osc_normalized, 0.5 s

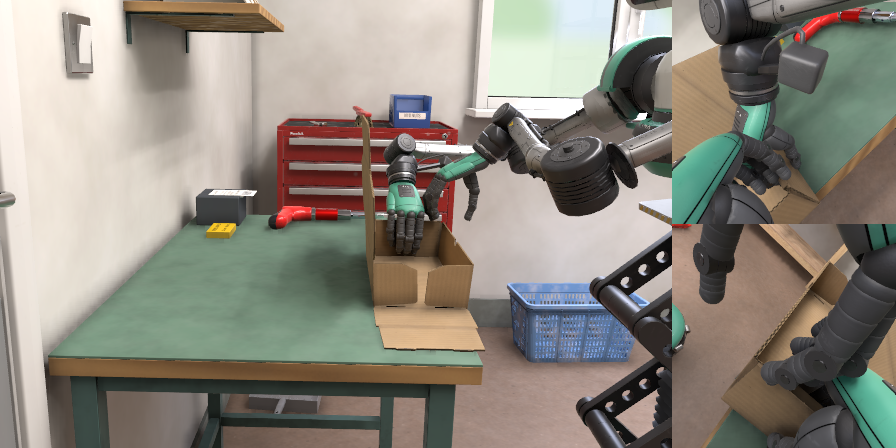R 532 -134 802, 1 -1 -100, -13 99 -1, 5, tips 14 35 124, 20 56 125, 4 55 126, -12 57 121, -27 55 109. L 449 -139 878, 1 0 -100, -99 14 -1, 54, tips 15 -14 124, 21 -79 126, 4 -87 128, -12 -79 122, -28 -82 110. Base. Camera 624 1189 1152, 5 -97 -22, -100 -6 2

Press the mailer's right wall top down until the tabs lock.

[0.000, 0.000, 0.000, 0.000, 0.000, 0.000, 1.00, 0.000, 0.000, 0.000, 0.000, 0.000, 0.000, 0.000, 0.000, 0.000, 0.000, 0.000, 0.000, 0.000, 0.000, 0.000, -0.030, 0.010, 0.131, 0.000, 0.000, 0.000, -0.09, 0.000, 0.000, 0.000, 0.000, 0.000, 0.000, 0.006, 0.083, -0.015, 0.000, 0.000, 0.000, 0.000, 0.000, 0.000, 0.000, 0.000, 0.000]
